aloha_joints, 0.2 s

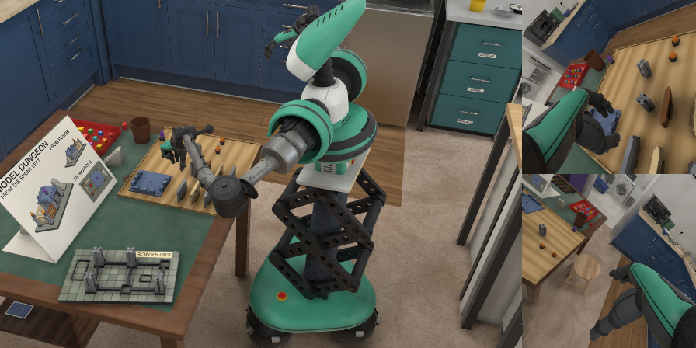R joints 7 59 49 139 85 -108 19, 335 -341 315, 1 0 -100, 98 20 1, 96, tips 15 -12 123, 21 106 124, 4 106 125, -13 107 122, -28 104 102. L joints 53 69 -51 118 69 -57 11, 492 215 112, -1 0 -100, -84 55 1, 37, tips 14 -21 124, 23 -73 125, 6 -73 125, -10 -40 66, -22 -39 59. Torso joints 219. Base. Camera -339 1459 1255, 30 -72 -62, -91 -41 4
[0.934, 1.210, -0.890, 2.054, 1.197, -0.994, 0.200, 0.39, 0.014, -0.021, 0.124, 0.023, -0.073, 0.125, 0.006, -0.073, 0.125, -0.010, -0.040, 0.066, -0.022, -0.039, 0.059, 0.126, 1.030, 0.850, 2.433, 1.475, -1.888, 0.325, 1.00, 0.015, -0.012, 0.123, 0.021, 0.106, 0.124, 0.004, 0.106, 0.125, -0.013, 0.107, 0.122, -0.028, 0.104, 0.102, 0.219, 0.000, 0.000, 0.000]

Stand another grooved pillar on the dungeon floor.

[0.974, 1.028, -0.931, 2.065, 0.978, -1.123, 0.432, 0.39, 0.015, -0.021, 0.124, 0.023, -0.073, 0.125, 0.006, -0.073, 0.125, -0.010, -0.040, 0.065, -0.021, -0.039, 0.059, 0.126, 1.029, 0.851, 2.433, 1.475, -1.888, 0.325, 1.00, 0.015, -0.012, 0.123, 0.021, 0.106, 0.124, 0.004, 0.106, 0.125, -0.013, 0.107, 0.122, -0.028, 0.104, 0.102, 0.219, 0.000, 0.000, 0.000]
